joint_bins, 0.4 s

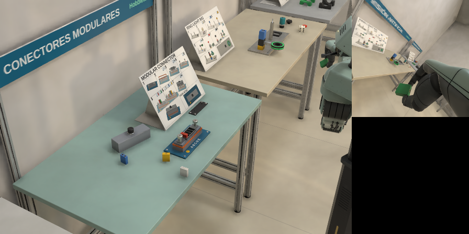R joints 56 43 128 17 -110 -6, 476 -440 297, 31 -27 -91, 75 -52 41, 17, tips 20 29 149, 20 77 150, 8 54 76, -13 52 67. Torso joints 533. Base. Camera -817 1360 1335, 69 -47 -55, -57 -82 -1

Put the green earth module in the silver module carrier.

100 103 151 126 132 126 4 128 128 128 128 128 128 128 128 128 128 128 128 128 128 128 128
